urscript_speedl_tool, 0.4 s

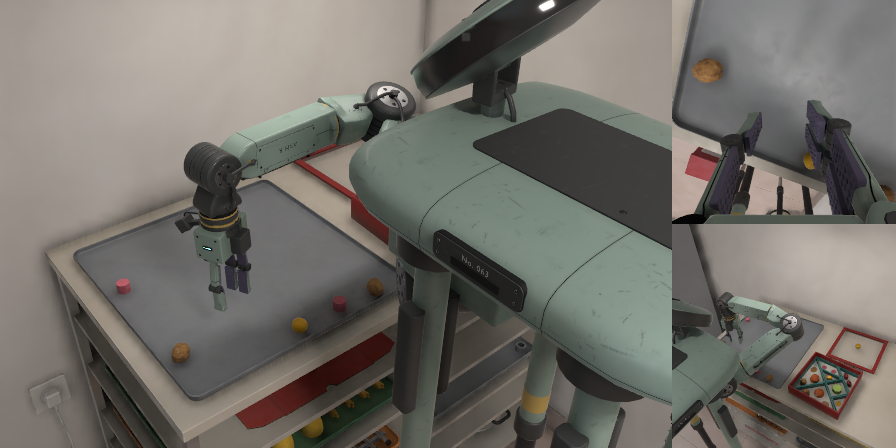R -193 776 955, 1 100 0, 42 -1 91, 46. Base. Camera 868, 0 55 83, 100 1 0

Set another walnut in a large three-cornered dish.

speedl(in_tool([0.085, -0.182, 0.049, -0.01, 0.02, -0.58]), a=5)
rq_move(156)
set_base([0.000, 0.000, 0.000])
